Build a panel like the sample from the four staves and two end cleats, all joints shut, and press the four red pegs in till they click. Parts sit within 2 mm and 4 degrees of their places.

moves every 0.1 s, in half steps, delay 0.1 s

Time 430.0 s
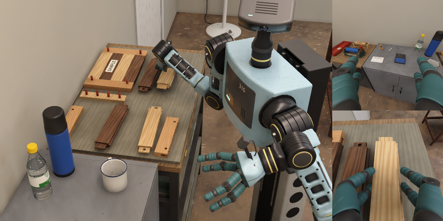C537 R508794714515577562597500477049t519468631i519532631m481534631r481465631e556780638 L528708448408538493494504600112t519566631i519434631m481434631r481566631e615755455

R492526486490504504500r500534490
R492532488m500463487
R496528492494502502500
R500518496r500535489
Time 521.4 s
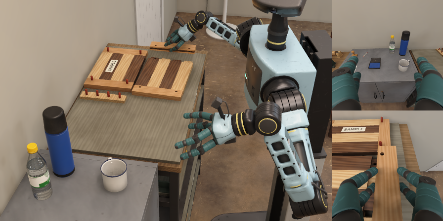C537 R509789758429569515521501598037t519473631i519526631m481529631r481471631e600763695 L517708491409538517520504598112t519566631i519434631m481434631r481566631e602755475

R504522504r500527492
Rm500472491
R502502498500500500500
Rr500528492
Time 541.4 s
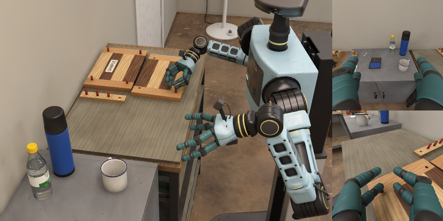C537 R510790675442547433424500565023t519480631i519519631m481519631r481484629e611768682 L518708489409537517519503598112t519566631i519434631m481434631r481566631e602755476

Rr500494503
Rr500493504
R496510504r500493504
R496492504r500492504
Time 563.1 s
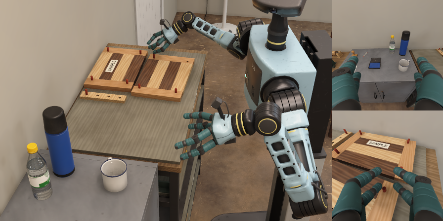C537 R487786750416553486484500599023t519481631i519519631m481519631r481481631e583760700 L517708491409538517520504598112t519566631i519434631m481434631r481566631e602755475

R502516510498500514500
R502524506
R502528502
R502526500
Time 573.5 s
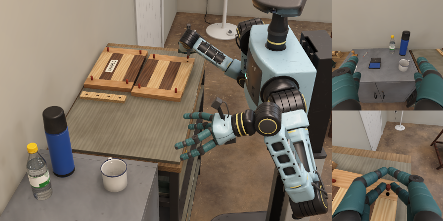C537 R529785743501565576600500499000t519493630i519507630m481512632r481490631e592779671 L517708490409538517520504598112t519566631i519434631m481434631r481566631e602755475

hold
R500504492
R500508484
R500514484
R502516488
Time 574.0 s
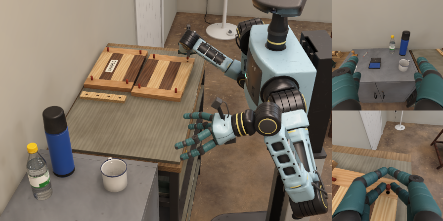C537 R529786741501564576600500499000t519493630i519507630m481512632r481490631e592779671 L517708490409538517519504598112t519566631i519434631m481434631r481566631e602755475

R502520494
R502522498
R500524500e510500498
R502526500
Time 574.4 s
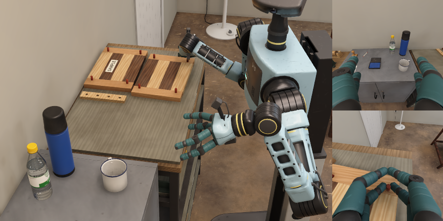C537 R529789740501564576600500499000t519493630i519507630m481512632r481490631e593780669 L517708490409538517520504598112t519566631i519434631m481434631r481566631e602755475

R502520500
hold
hold
hold
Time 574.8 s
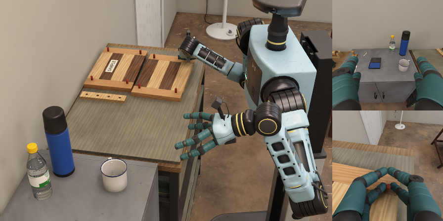C537 R529792740501565576600500499000t519493630i519507630m481512632r481490631e595780668 L517708490409538517520504598112t519566631i519434631m481434631r481566631e602755475

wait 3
Rt500498500i500501499m500497498r500502498
Rt500492500i500508500m500503499r500495499
Rt500488501i500512501m500507500r500491500
Ri500511501m500507500r500491500
hold
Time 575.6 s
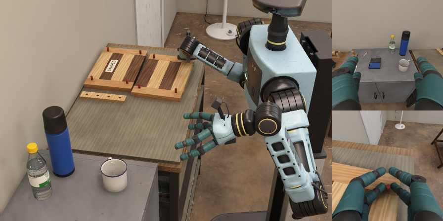C537 R529792740501565576600500499014t519485631i519514631m481516631r481485631e595780668 L517708490409538517520504598112t519566631i519434631m481434631r481566631e602755475

hold
Rr500499500
Ri500501500
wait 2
R500482502
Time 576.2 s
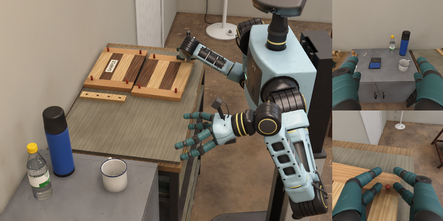C537 R529792740501565576600500499022t519481631i519519631m481519631r481481631e595780668 L517708490409538517520504598112t519566631i519434631m481434631r481566631e602755475

R502466500502500500500
R506462500506500500500
R510472498514500500500
R518484496522500501500
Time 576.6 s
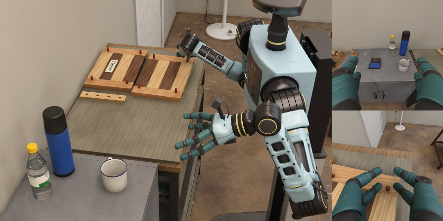C537 R529788740501563578600500499022t519481631i519519631m481519631r481481631e594780669 L517708490409538517519504598112t519566631i519434631m481434631r481566631e602755475

R522494493528500501500e544494487
R522500493528500501500e544496481
R520506496524500499500e531498475
R512516496516500500500e517504470
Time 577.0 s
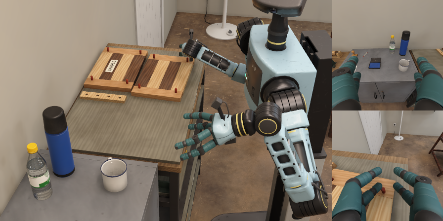C537 R532786739501551586600500499022t519481631i519519631m481519631r481481631e600779667 L517708490409538517519504598112t519566631i519434631m481434631r481566631e602755475

R506526498e505506470
R504530498
R502528500
R502524500
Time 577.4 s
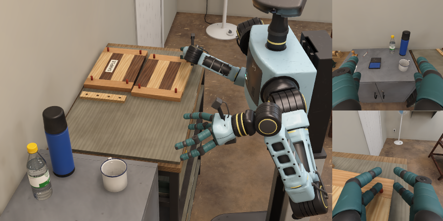C537 R533789739501546589600501499022t519481631i519519631m481519631r481481631e602780662 L517708490409538517519503598112t519566631i519434631m481434631r481566631e602755475

hold
hold
Rr500499501
Rr500498501
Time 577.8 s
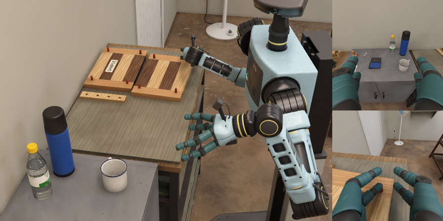C537 R533789739500545589600502499022t519481631i519519631m481519631r481482630e602780661 L517708490409537517520503598112t519566631i519434631m481434631r481566631e602755475

hold
R500512504
R500500504r500498502
R500484504r500498502
R500464504
R500452502
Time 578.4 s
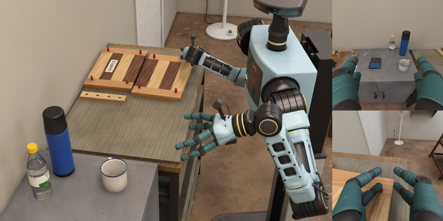C537 R533788739501547588600501499022t519481631i519519631m481519631r481480632e601780662 L517708490409538517520504598112t519566631i519434631m481434631r481566631e602755475

R502452500e490498514
R502464500r500501499e492498514
hold
hold
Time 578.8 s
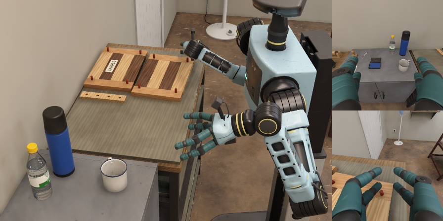C537 R533782739501547588600500499022t519481631i519519631m481519631r481479632e600780663 L517708490409538517519504598112t519566631i519434631m481434631r481566631e602755475

hold
hold
R502500500
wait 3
R500502500
hold
hold
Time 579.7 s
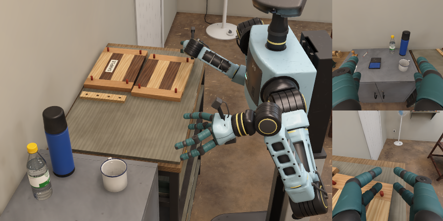C537 R533781739501547588600500499022t519481631i519519631m481519631r481480631e600780664 L517708490409538517520504598112t519566631i519434631m481434631r481566631e602755475

hold
R492492484494500500500t500494500i500505500m500505500r500495500
R479482465486500500500t500482500i500517500m500517500r500483500
R462470439478500501500t500471500i500528500m500528500r500472500
R452464425472500501500t500465500i500536500m500536500r500464500e407516472
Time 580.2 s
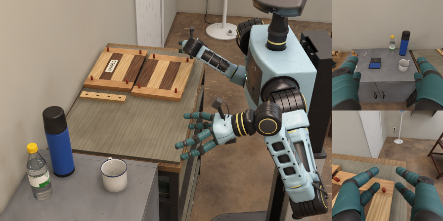C537 R531779735501550586600500499041t519471632i519528632m481528631r481472631e598781663 L517708490409538517519504598112t519566631i519434631m481434631r481566631e602755475

R454466427472500501500t500471499i500534499m500534499r500466499e399514457
R463470441476500501500t500481499r500477499e407508450
R477482463t500490499e437504464
R490490482492500500500e466500481
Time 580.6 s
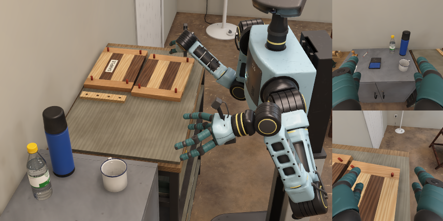C537 R524774724501562578600500499110t519437631i519563631m481563631r481437631e583783658 L517708490409538517519504598112t519566631i519434631m481434631r481566631e602755475

Ri500502500m500502500
hold
hold
hold
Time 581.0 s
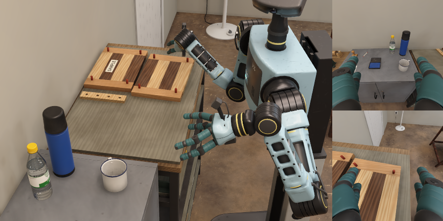C537 R523774723501564577600500499112t519434631i519566631m481566631r481434631e579783656 L517708490409538517519504598112t519566631i519434631m481434631r481566631e602755475

hold
hold
hold
hold
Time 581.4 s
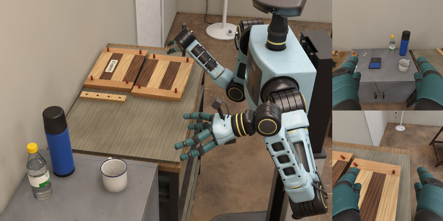C537 R523774722501564577600500499112t519434631i519566631m481566631r481434631e579783656 L517708490409538517520504598112t519566631i519434631m481434631r481566631e602755475

hold
hold
hold
hold
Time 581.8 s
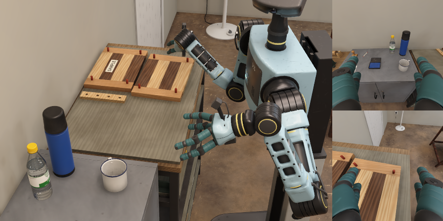C537 R523774723501564577600500499112t519434631i519566631m481566631r481434631e579783656 L517708490409538517520504598112t519566631i519434631m481434631r481566631e602755475

done
